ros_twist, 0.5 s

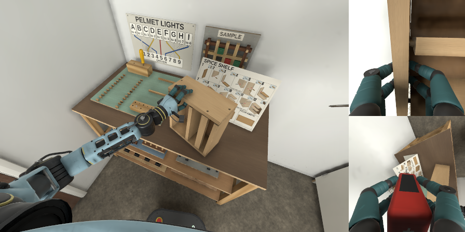R 363 -401 508, 63 1 -78, -60 65 -48, 33, tips 20 -23 130, 19 26 130, -19 23 130, -19 -25 131. L 570 19 291, 79 -61 5, 4 -4 -100, 10, tips 18 9 128, 19 -18 131, -19 -18 131, -19 9 130. Base. Head 8 52. Camera 123 9 698, 61 9 -79, 14 -99 0

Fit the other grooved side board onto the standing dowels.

right_twist: {linear: {x: 0.002, y: 0.000, z: -0.001}, angular: {x: 0.00, y: 0.00, z: 0.00}}
right_gripper: {position: 0.019}
right_thumb: {thumb_x: 0.000, thumb_y: 0.000, thumb_z: 0.000}
right_index: {index_x: 0.000, index_y: 0.000, index_z: 0.000}
right_middle: {middle_x: 0.000, middle_y: 0.000, middle_z: 0.000}
right_ring: {ring_x: -0.002, ring_y: 0.000, ring_z: 0.000}
left_twist: {linear: {x: 0.003, y: 0.001, z: 0.015}, angular: {x: 0.01, y: 0.00, z: -0.01}}
left_gripper: {position: 0.020}
left_thumb: {thumb_x: 0.000, thumb_y: 0.076, thumb_z: 0.052}
left_index: {index_x: 0.000, index_y: -0.115, index_z: 0.097}
left_middle: {middle_x: 0.000, middle_y: -0.117, middle_z: 0.097}
left_ring: {ring_x: 0.000, ring_y: 0.100, ring_z: 0.096}
cmd_vel: {linear: {x: 0.000, y: 0.000}, angular: {z: 0.000}}
head: {pan: 0.00, tilt: 0.00}
